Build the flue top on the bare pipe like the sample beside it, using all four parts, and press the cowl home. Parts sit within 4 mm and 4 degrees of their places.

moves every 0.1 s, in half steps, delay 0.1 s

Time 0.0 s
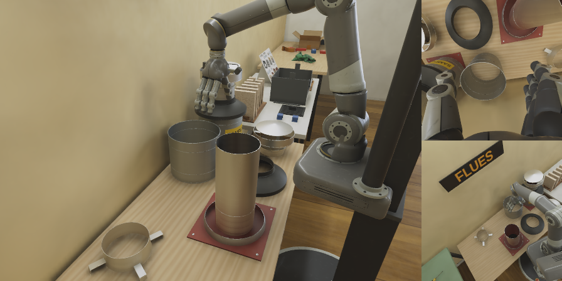C528 R505598522500600500443500418152t500408676i530590678m500590678r470590678e588502476

hold
R500496500
R500490500e500490500
R500480500e500476500
R500468500e499466502
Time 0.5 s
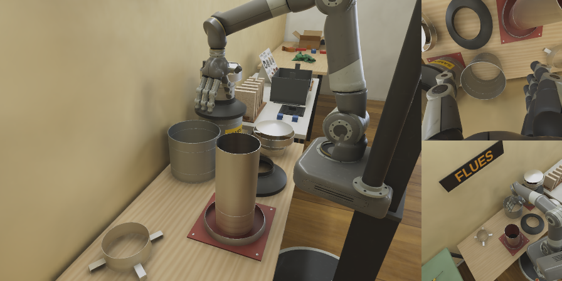C528 R505596522500600500443500418152t500408676i530590678m500590678r470590678e588501476

R500460500e500460500
R500452500e501458498
R500446500e501458498
R500452500e501458498
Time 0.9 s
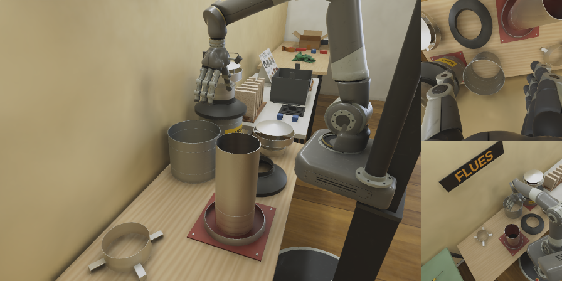C528 R505586522500600500443500418152t500408676i530590678m500590678r470590678e588493476

R500460500e500458500
R500462500e500458500
R500460500e500458500
R501458498e500458500
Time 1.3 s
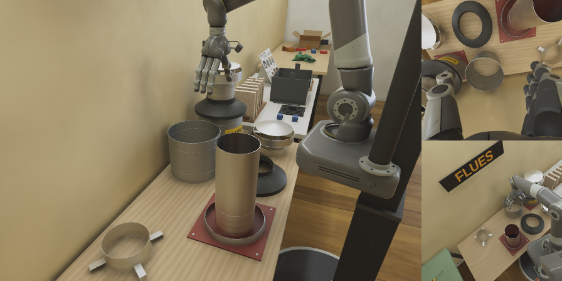C528 R505577522500600500443500418152t500408676i530590678m500590678r470590678e588484476

R500456500e500458500
R500458500e500458500
R500458500e500458500
R500458500e500458500
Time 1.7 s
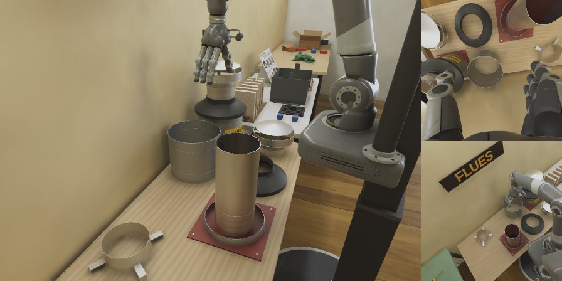C528 R505567522500600500443500418152t500408676i530590678m500590678r470590678e588474476

R500458500e500458500
R500460500e500458500
R500460500e500458500
R500458500e500458500
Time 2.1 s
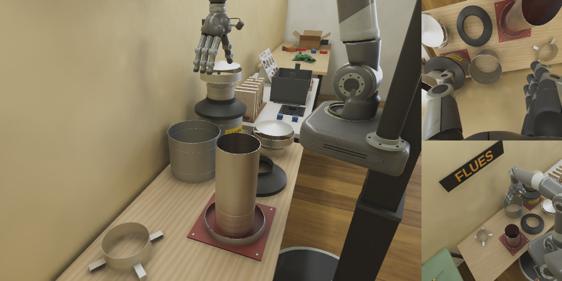C528 R505558522500600500443500418152t500408676i530590678m500590678r470590678e588465476

R500458500e500458500
R500458500e500458500
R500464500e500458500
R500472500e499460502
